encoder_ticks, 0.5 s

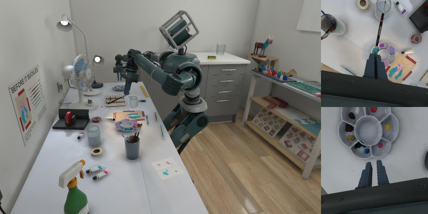R joints 71 77 -74 63 -93 85 75, 420 -624 78, 1 -1 -100, 100 0 1, 12. L joints 105 58 -80 118 93 -104 79, 421 254 270, 24 9 -97, 34 -94 0, 3. Torso joints 298. Base. Camera 496 1354 685, -22 -88 -42, -97 23 3
2854,2925,1205,2764,992,3017,2905,12,3239,2709,1140,3391,3102,866,2948,3,298,0,0,2048

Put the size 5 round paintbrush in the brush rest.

2854,2926,1205,2764,992,3017,2905,12,3239,2709,1141,3391,3102,866,2948,0,298,-14,-89,2048
